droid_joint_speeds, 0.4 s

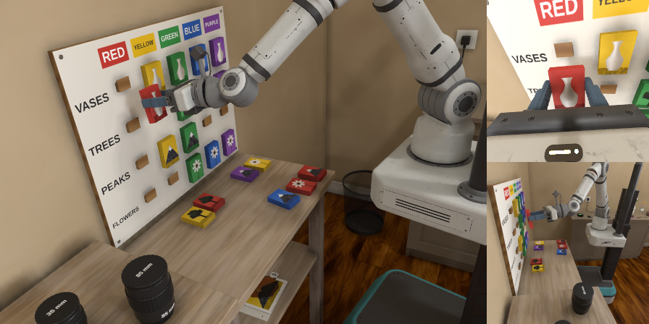R joints -56 30 100 55 -45 -37, 567 529 1151, 92 35 -15, 35 -94 -4, 55. Torso joints 500. Camera -200 1028 1436, 62 -63 -47, -74 -66 -9

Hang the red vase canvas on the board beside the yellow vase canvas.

[-0.05, 0.26, -0.55, 0.32, -0.40, -0.46, 0.51, 0.000]
